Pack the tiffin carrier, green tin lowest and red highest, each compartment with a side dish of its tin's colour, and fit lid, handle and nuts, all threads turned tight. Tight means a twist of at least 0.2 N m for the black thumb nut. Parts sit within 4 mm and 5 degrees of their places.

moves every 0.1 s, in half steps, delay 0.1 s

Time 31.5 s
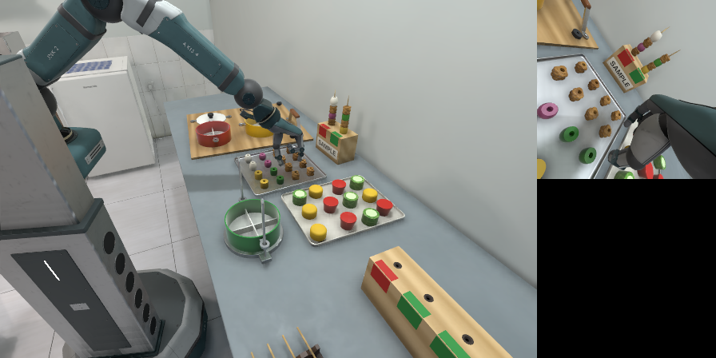C535 R513610436508597476591503542030t515515624i515578626m507543574e416503424

B500500558
R500500500 B500500545
R501500498 B500500531
R501500498 B500500514
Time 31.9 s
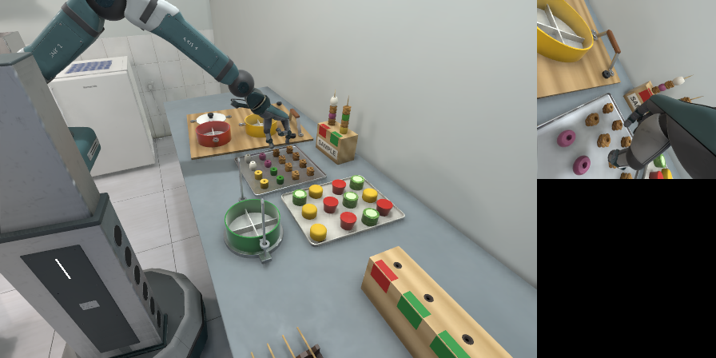C535 R506610461512597478583503556030t515515624i515578626m507543574e411503435

R501500498 B497500503
R501500498 B490500500
B481500503
B473500505
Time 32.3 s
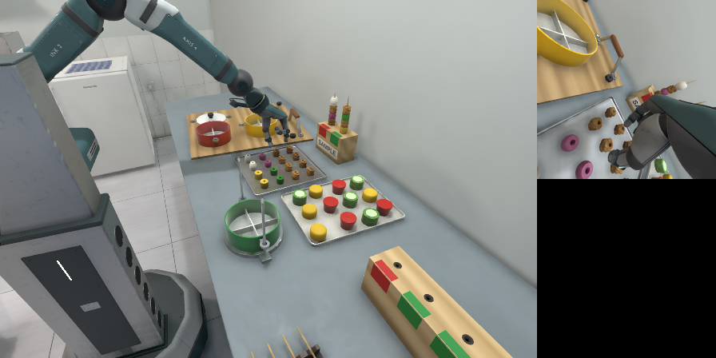C535 R506610461512597478582503557030t515515624i515578626m507543574e411503435

B466500507
B459500508
B452500510
B446499511
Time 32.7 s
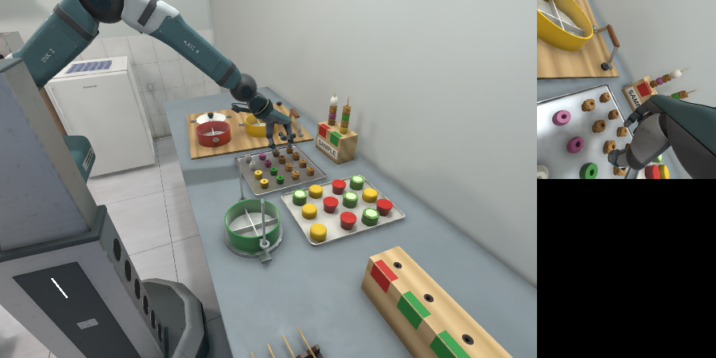C535 R509610450513597478581503558030t515515624i515578626m507543574e414503423

B440499512
B435499512
B432499512
B429499514
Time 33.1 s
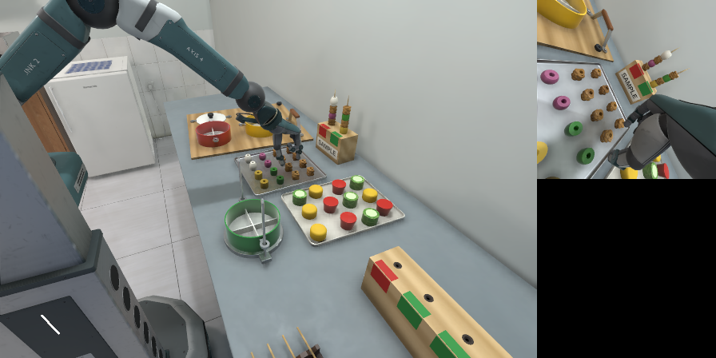C535 R515610431513597479579503561030t515515624i515578626m507543574e421503402

B428499513
B426499514
B425499514
B426499514
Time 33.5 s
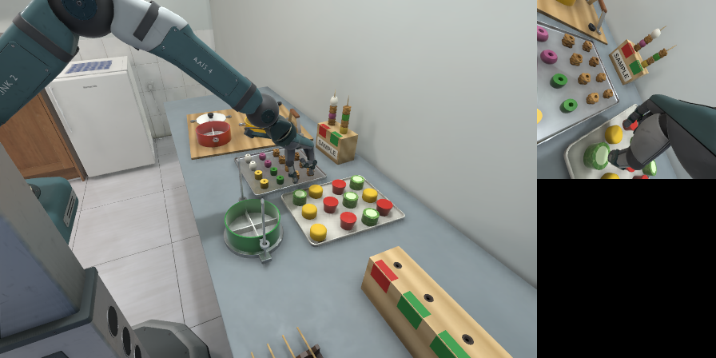C535 R523610409514597479576503565030t515515624i515578626m507543574e430503376

B428499514
B430499514
B433499512
B438499511
